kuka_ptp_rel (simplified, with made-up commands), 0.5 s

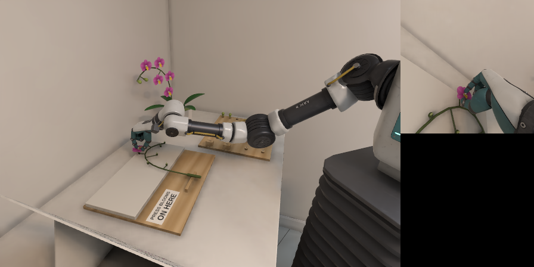R joints 38 32 62 4 -54 27, 612 -577 863, 19 -15 -97, 78 -57 24, 4, tips 14 34 124, 16 61 125, 7 44 68, -10 41 60, -22 40 55. Torso joints 306. Base. Camera 655 234 1333, -31 -83 -46, -94 34 2

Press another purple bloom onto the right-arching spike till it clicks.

PTP_REL {A1 0.12, A2 0.18, A3 0.61, A4 0.18, A5 -0.71, A6 -0.09}
GRIP(0.0)
